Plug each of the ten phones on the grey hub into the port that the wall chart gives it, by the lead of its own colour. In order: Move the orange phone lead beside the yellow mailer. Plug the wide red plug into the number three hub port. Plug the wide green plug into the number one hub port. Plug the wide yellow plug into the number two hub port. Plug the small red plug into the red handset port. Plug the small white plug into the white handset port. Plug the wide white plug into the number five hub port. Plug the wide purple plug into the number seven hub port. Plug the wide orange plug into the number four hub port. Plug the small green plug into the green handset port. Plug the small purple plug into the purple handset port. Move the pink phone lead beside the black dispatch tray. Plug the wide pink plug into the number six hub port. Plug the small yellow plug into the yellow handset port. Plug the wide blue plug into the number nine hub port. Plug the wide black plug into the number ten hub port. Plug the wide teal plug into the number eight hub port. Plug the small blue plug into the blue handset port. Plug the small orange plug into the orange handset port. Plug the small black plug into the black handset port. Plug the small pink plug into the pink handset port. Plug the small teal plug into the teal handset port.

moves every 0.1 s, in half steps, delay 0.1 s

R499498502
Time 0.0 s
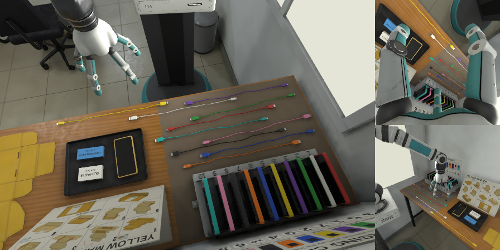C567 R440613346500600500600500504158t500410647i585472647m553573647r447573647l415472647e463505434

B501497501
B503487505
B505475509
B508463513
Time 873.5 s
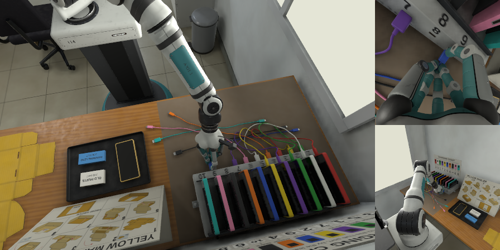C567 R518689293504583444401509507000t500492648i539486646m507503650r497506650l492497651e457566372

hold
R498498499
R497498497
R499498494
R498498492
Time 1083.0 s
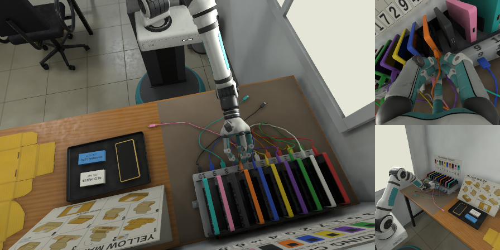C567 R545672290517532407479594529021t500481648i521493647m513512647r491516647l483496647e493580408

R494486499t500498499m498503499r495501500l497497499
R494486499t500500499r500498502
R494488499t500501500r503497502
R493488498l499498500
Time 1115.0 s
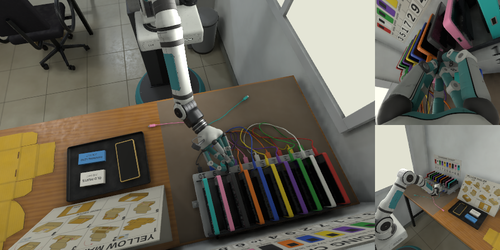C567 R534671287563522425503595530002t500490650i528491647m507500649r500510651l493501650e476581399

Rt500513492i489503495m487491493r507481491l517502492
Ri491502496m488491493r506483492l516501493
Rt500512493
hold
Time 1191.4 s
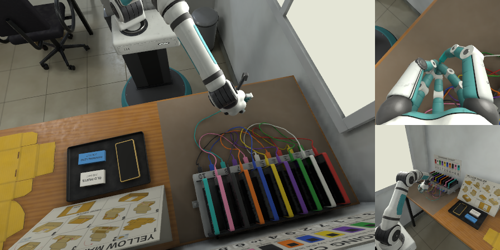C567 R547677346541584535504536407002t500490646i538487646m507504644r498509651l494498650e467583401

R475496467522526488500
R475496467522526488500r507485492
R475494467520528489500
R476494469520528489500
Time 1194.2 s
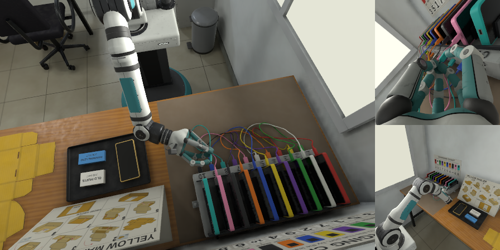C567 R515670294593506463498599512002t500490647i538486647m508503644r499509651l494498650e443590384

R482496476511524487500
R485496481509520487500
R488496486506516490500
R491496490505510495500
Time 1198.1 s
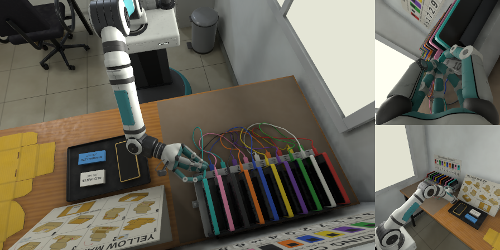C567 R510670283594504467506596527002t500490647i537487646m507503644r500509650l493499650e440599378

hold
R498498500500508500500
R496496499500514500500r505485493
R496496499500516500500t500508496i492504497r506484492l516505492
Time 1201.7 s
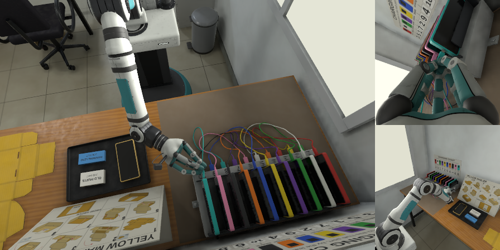C567 R508669282586507450513592536000t500492649i514495648m504503649r496511652l489500652e441591383

R494494493510490498500t500509494i487505493r509483491
Rm494494494l518502492
R498498499502498500500
hold
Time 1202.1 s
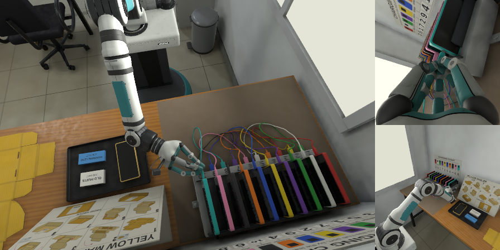C567 R507668281589509456512590543000t500494647i513495648m505504646r499510651l492501650e439593382

hold
R500496498
hold
hold
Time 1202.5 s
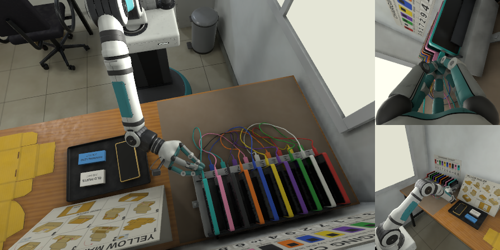C567 R507668281589509456513589543000t500494647i513495648m506504647r498511651l492500651e439593382

R499498496
hold
R499498494
R501498494
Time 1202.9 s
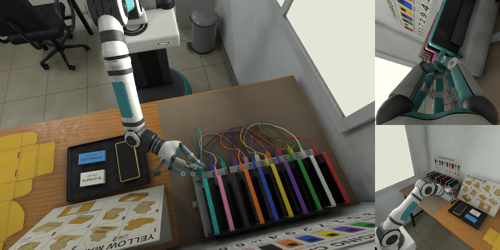C567 R507668281590509456512589543000t500494647i513495648m506504647r498511651l492500651e439593382

R500498492
hold
hold
hold
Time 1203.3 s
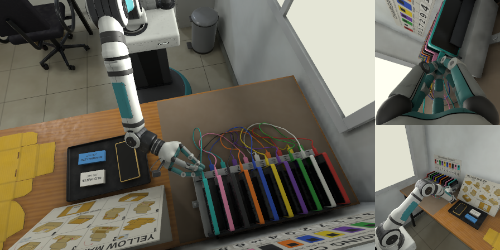C567 R507668281590509456512589543000t500494647i513495648m506504647r498511651l492500651e439593382

hold
hold
hold
R501496494
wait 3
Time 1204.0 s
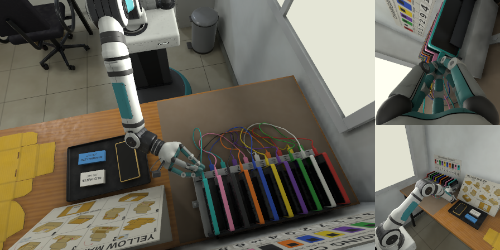C567 R507668280590509456512589543000t500494647i513495648m506504647r498511651l492501651e439594381

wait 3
R500498498t500504498i491504495m495497497r505487494l512501495
R498498500t500489500i504499498m504509500r496500498l496496499
R499496502t500473501i519494499m514523501r484515499l479490500
R499496502t500471500i523493499m518528501r480521496l472488496
R497496505t500479499m515523501r479523495l473489495
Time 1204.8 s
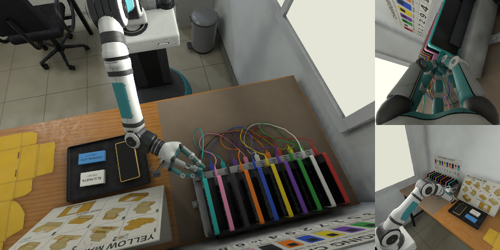C567 R507668280589509456513589543022t500478648i521493647m511515646r492514650l485496650e439593382

R496498507t500489499m508512500r488514497l482494497
R492498508r495506499l492497499
R487498507t500497500m502503500
R480496509
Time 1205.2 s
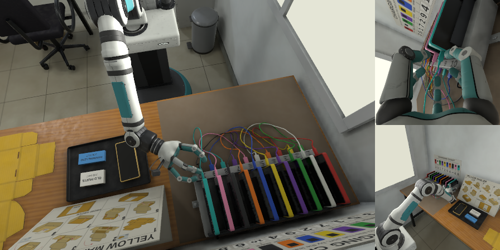C567 R506668281589509456513589543060t500462647i536488647m522530647r477532647l464488646e439592382

R474494511
R466490513m500499500
R461486516m500499500
R455478517
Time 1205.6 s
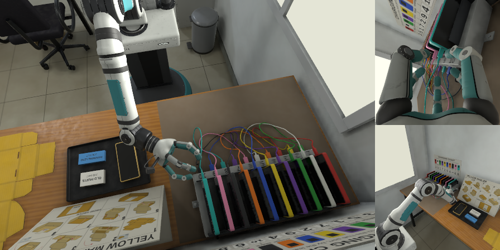C567 R500667284589509456513589543062t500461647i536488647m523532647r477532647l463488647e435589384

R452472522
R451464527
R453462526
R471474517
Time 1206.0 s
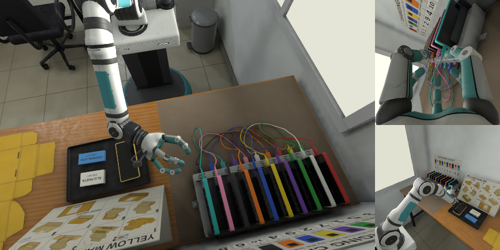C567 R491662288589509456513589543062t500461647i536488647m523531647r477532647l463488647e431584388

hold
hold
hold
hold
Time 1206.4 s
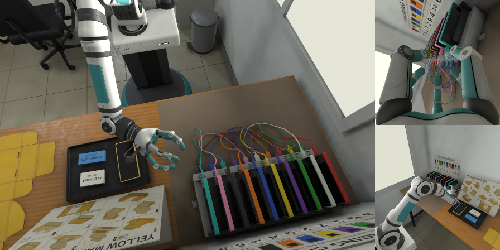C567 R488659290589509456513589543062t500461647i536488647m523531647r477532647l463488647e430582390

R508478508502496501500
R524458515507490502500
R548444521510484506500
R572442523515478511500
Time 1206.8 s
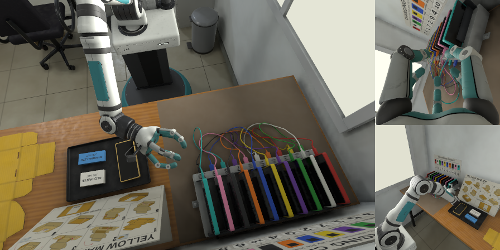C567 R492654292591511461509588547062t500461647i536488647m523531647r477532647l463488647e432578393

R588448524515476513500
R596460524516478515500
R598468521515480517500
R600472521513482518500
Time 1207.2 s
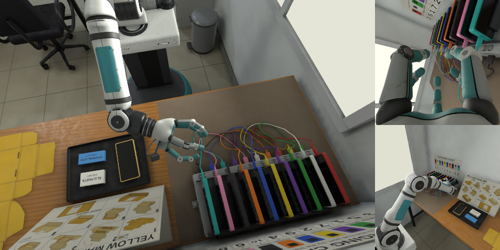C567 R509645296595523477494583556062t500461647i536488647m523531647r477532647l463488647e437576396

R600476521513484518500
R602480522513486518500
R602486522509488520500
R602488522507492521500
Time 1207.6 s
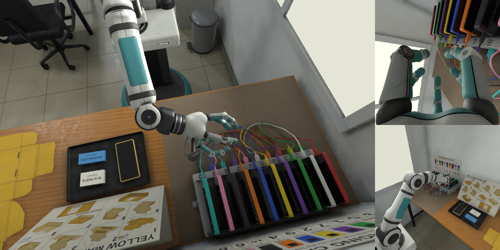C567 R532641301592537492476575562062t500461647i536488647m523531647r477532647l463488647e446577396

R602490522507496519500
R601494525506496517500
R596498524502496516500
R590498521499498513500
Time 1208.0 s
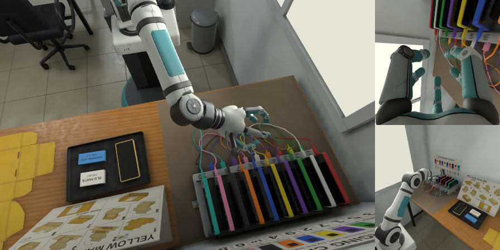C567 R557640306585553499460565564062t500461647i536488647m523531647r477532647l463488647e460584395

R572498517498498507500
R555498515
R540498511498498500500
R527496508
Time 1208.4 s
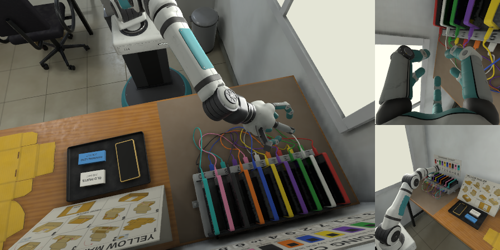C567 R573640310582557500456564563062t500461647i536488647m523531647r477532647l463488647e467589395

R512498505
hold
hold
hold
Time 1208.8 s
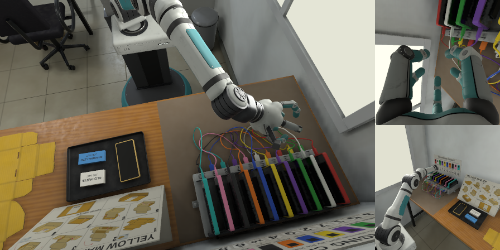C567 R575640310582557500455564562062t500461647i536488647m523531647r477532647l463488647e468590395

hold
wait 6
R494496499483492504500
R489496499465482509500
R487498497451472512500
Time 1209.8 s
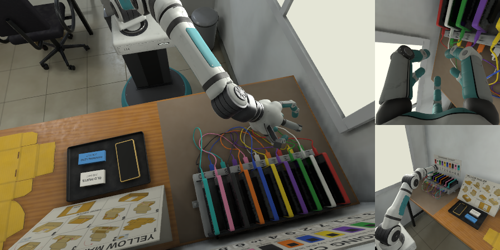C567 R574640310580559498450570551062t500461647i536488647m523531647r477532647l463488647e468589395

R484500496442466516500
R484500494437462520500
R484498494437460520500
R486498493439458521500
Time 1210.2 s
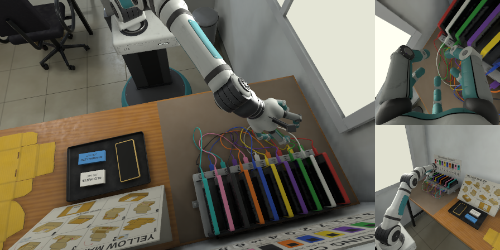C567 R571641308573567491432574500062t500461647i536488647m523531647r477532647l463488647e468587397

R484500496442458523500
R484500496442458525500
R484498496445456526500
R484498494445454528500
